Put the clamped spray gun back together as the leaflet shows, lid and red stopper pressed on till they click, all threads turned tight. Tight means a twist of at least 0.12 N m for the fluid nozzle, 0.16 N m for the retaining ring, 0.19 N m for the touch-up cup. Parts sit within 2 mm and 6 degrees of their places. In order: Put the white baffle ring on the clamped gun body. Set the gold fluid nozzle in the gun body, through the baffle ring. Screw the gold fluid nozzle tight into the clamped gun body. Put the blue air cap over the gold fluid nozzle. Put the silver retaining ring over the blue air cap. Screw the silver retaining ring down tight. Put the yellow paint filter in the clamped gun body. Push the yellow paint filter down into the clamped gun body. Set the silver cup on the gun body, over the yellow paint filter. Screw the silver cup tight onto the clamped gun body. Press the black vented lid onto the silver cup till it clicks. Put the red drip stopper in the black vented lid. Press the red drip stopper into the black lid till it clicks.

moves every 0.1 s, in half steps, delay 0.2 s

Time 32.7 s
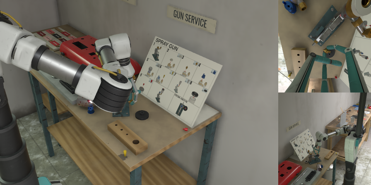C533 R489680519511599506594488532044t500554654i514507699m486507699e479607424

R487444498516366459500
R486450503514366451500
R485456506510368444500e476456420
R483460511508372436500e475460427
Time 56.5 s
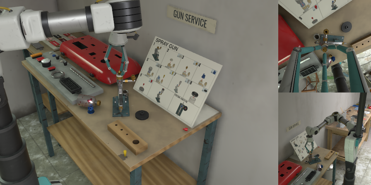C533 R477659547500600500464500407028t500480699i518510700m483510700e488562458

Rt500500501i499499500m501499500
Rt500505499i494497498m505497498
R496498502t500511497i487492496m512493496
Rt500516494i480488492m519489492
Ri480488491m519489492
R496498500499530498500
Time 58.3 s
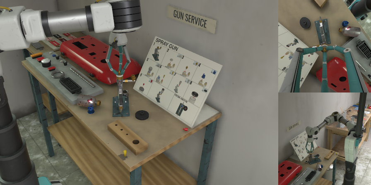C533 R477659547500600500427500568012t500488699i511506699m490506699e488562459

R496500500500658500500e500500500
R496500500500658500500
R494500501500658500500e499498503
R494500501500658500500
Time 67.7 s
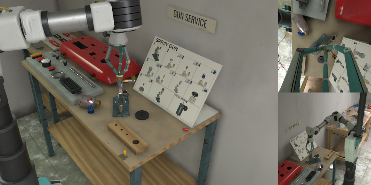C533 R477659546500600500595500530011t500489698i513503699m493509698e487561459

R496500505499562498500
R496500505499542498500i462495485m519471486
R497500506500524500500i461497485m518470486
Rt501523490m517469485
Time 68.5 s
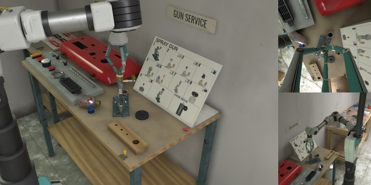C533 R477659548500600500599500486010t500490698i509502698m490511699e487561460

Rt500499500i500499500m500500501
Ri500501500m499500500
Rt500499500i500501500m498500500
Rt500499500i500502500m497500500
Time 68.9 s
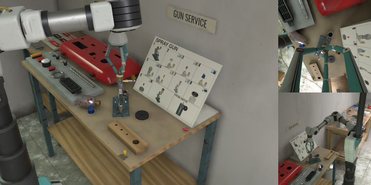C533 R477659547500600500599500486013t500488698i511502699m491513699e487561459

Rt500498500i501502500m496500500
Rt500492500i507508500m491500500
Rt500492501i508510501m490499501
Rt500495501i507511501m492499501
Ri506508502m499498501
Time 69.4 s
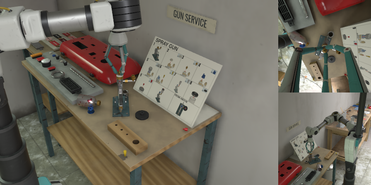C533 R477659547500600500599500486020t500484698i514503698m486513699e487561459

Ri500501500
Ri498497500m502499500
hold
hold
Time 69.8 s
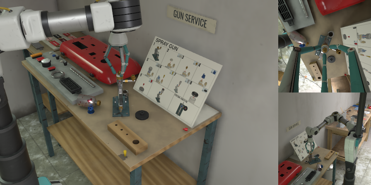C533 R477660547500600500599500486033t500479699i521514700m480511700e487562459

hold
R496498502500498500500t500502500i497499499m503498499
R496498500500496500500t500508498i490494497m511494497
R497498499500494500500t500503499i496498499m504498499
R497498499500492500500t500498501i502501501m498501501
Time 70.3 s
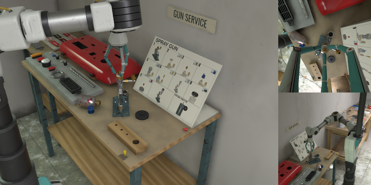C533 R477659547500600500599500486029t500480699i518511699m482511699e487562459

R496498500500492500500i503502501m497502501
R496496500500488500500t500497501
R497496499500462500500e500498500
R497494499500432500500
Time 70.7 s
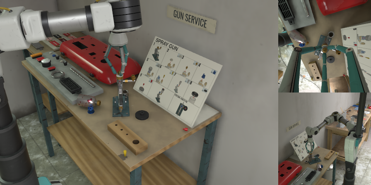C533 R477659547500600500599500490025t500481699i516509699m484509699e487562459

R497494499500408500500
R497496499500402500500e500498500
R497496499500426500500
hold
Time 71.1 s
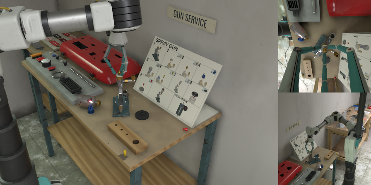C533 R477659547500600500598500520028t500480700i518510699m482510699e487561459

hold
hold
hold
hold
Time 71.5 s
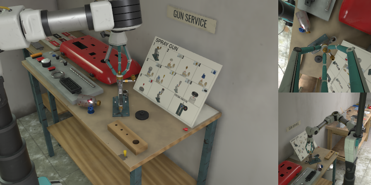C533 R477659546500600500587500550028t500480700i518510699m482510699e487561459

Rt500506500i496498500m505497500
Rt500510500i491495500m509495500
Rt500506498i493496498m508496498
Rt500501500i500499500m501500500
Rt500505499i494497498m507496498
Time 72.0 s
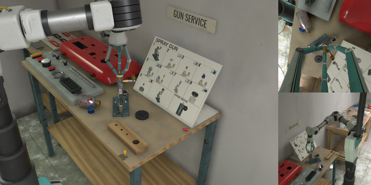C533 R477659546500600500587500550015t500487700i513507699m487507700e487561459

R496498502t500514496i482490494m518490493
Rt500518494i477487491m523487490
Rt500517493
R496498502502512499500i478487490m523487489
R496500502502532499500t500517493m524487489
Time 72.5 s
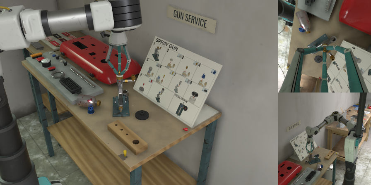C533 R477659546500600500587501550012t500489699i511506699m489506699e487561459

R496500502500550500500i477487490m525486489
R496500502500556500500t500520492i474486488m527484487
R496500502499548498500t500522491i470485486m529481485
Rt500523491i468486485m528479485
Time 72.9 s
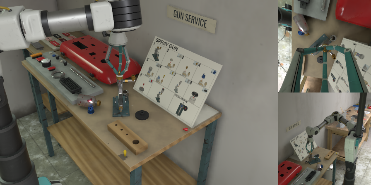C533 R477659546500600500594500534011t500490698i512505699m490508699e487561459

R497498504500516500500i467488485m526478485
R497498504500506500500i466489485m525477485
hold
Ri466491485m525476485
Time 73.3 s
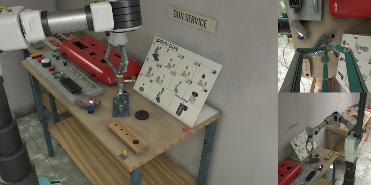C533 R477659546500600500598500518011t500490698i513503699m492509699e487561459

Rt500517494i475491490m520483490
R497498504500498500500t500506498i491497497m507493497
R497498504500496500500t500499500i501500500m499500500
R497500504500494500500t500499500i501501500m499501500
R497500504500488500500t500499500i501501500m499501500
R496498502500462500500t500499500i502501500m499501500e501498493
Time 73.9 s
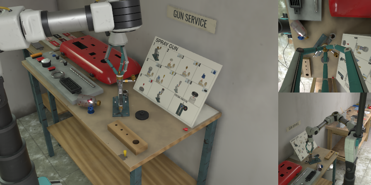C533 R477659546500600500598500519015t500488699i515504699m490510699e487561459

R496496500500436500500t500497500i504502500m497502500
R496496500500440500500t500497499i503502500
R497496499500462500500i501501500
Rt500499500i499501500m498500500
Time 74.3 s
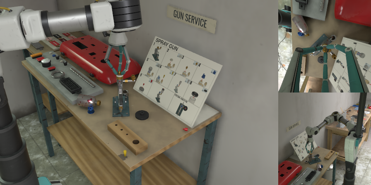C533 R477659547500600500592500540021t500485699i517505699m488511699e487561459

Rt500498501i499502500m498499500
Ri499503500m498498500
hold
Rt500507500i493498500m506495500
hold
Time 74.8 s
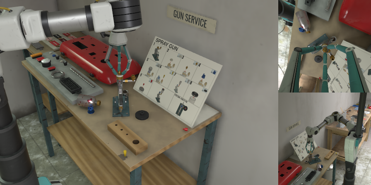C533 R477659546500600500587500550024t500482699i517508699m485510699e487561459

hold
Ri495498500m504496499
Rt500504501i492496500m506495499
Rt500505500i490495499m508493498
Rt500507500i488494498m511492498
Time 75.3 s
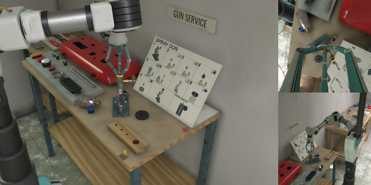C533 R477659546500600500587500550014t500487700i512507700m488507700e487561459

Rt500508498i487493495m513491496
Rt500509496i485493493m514491494
hold
hold
hold
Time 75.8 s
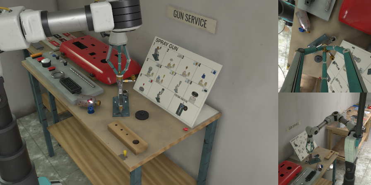C533 R477658547500600500587500550012t500488700i511506701m489506701e488561459

hold
R496500500500522500500
R496500500500542500500
R496500500500556500500e500500500
R496500500500554500500t500501499i497499498m502497498
R496500502500540500500t500502499i494500497m502495497
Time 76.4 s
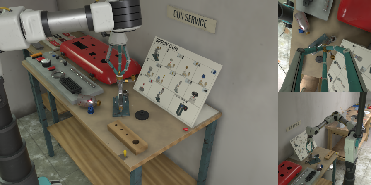C533 R477659547500600500591500542012t500488700i511506700m489507701e488561459

Rt500503499i490501497m502492496
Rt500505499i487501497m504489496
Rt500506499i485502497m505486497
Rt500508499i482503497m506483497
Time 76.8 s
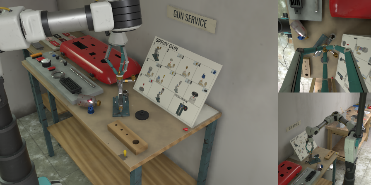C533 R477659547500600500598500519014t500487700i513505699m489509699e487561459

hold
Rt500486499i515508499m488508499
Rt500491496i512505497m490508497
Rt500491496i512503496m491509496
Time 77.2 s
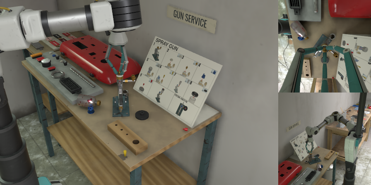C533 R477659547500600500598500518014t500487701i511506701m488508700e487561459

Rt500493499i507502499m496503499
Rt500496502i501502502m499498502
Rt500499503i498501503m501497503
Rt500502502m502497502
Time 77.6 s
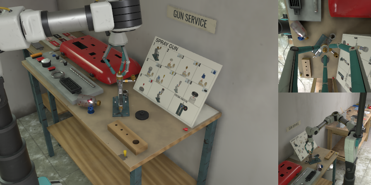C533 R477659547500600500598500518041t500474697i525512697m477516697e487561459

Ri497500500
Rt500501500
Ri499500500
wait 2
R497496499500456500500
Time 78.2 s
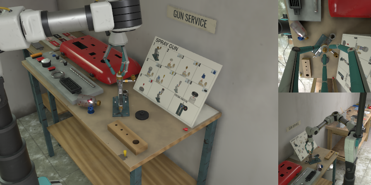C533 R477659547500600500598500517036t500475700i521512699m479512700e487561459

R497496499500418500500e501502497
R497496499500420500500
R496498500502450499500
R496498500
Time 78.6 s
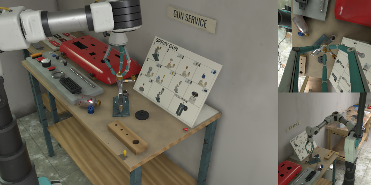C533 R477659547500600500591500542036t500475700i521512700m479512700e487561459

hold
R497498499499498498500
hold
hold
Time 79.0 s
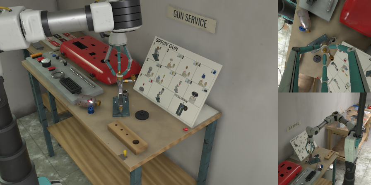C533 R477659547500600500584500554036t500475700i521512700m479512700e488561458

Rt500515500i485491500m515491500
hold
Rt500514500i488493500
Rt500509499i485492497m515493497
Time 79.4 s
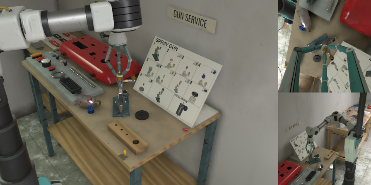C533 R477659546501600500584500555020t500484700i515508700m485508700e488561459

R496500500t500514497i481490495m519491495
Rt500519495
Rt500523493
Rt500526490i481488493m514492495
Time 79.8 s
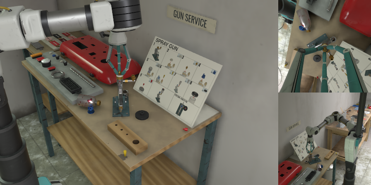C533 R477658547501600500584499554016t500488702i514508703m486507703e488561459

Rt500527488
hold
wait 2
R501502502500528500500
R501502502500556500500e500502500
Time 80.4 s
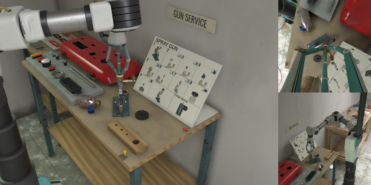C533 R477658546501600500584499555014t500492701i514510703m488509702e487561459

R501502502500574500500
R502502504500574500500
R502502504500554500500t500502499
Rt500503498i477491493m510487496
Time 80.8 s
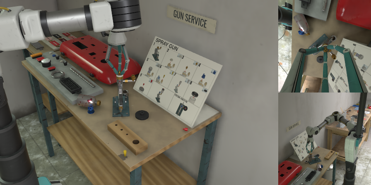C533 R476658546501600500594499535014t500492701i516508703m490510702e487561458

Rt500506496i476495493m509487496
Rt500512494i476500493
Rt500518493i477501494
Rt500523492i477502494m509488496
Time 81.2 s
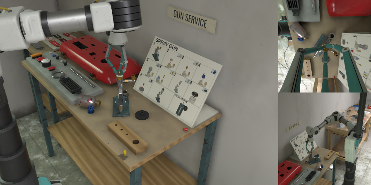C533 R477658546501600501599499513016t500488701i517501703m491509702e488561458

Rt500488498i516509500m484509500
Rt500491496i516507499m485507499
Rt500491496i518505499m484506499
Rt500485500i505504499m490504499
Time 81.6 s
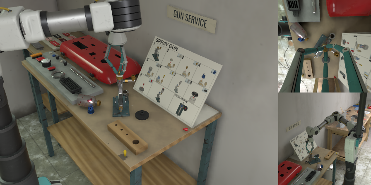C533 R477658546501600500599499513017t500489699i517505703m490511701e488561459

Rt500489503i496504498m497499499
Rt500494503i493503498m501498499
Rt500501502i494502498m503497499
hold
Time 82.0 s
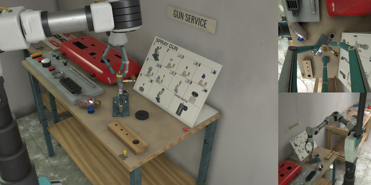C533 R477659547500600500599500512051t500470697i531512702m473518700e488562459

hold
Rm500499500
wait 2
R489478497498472501500t500502499i496498499m503498499e499488498
R478458494496442500500t500508498i489494497m511494497e498476496
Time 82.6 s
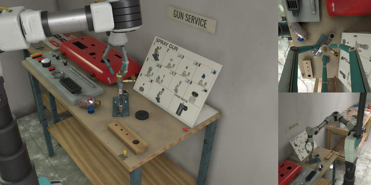C533 R477659547500600500599500512045t500471699i525514700m475514700e488561459

R463452486496408500500t500503500i496498499m504498499e497470495
R451462481494384501500t500498501i503502501m497502501
R446476477493370504500
R446488477492364507500
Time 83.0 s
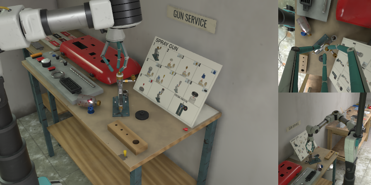C533 R474653545501600499590500544032t500476699i519511698m482511698e487558458

R448496476492362507500e500500500
R449500478493362508500e499498503
R450502480493360508500
R451504481492360511500
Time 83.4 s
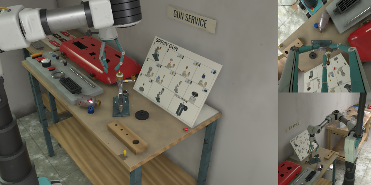C533 R466652541500600495536504593042t500472699i523513699m476514699e487557458

R454508482492360511500
R454512482493362513500e500512509
R456514483493362513500e500510509
R458518482494362515500e498508513
